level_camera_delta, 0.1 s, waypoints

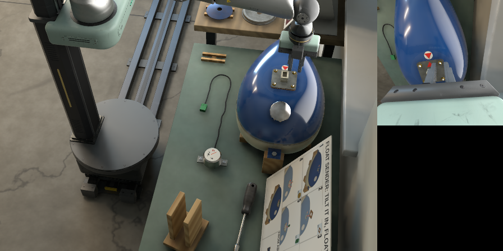R 283 1159 1093, 1 100 0, 97 -1 -25, 18. Camera 1399, -3 80 60, 100 4 0

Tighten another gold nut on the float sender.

R500514500500501500500
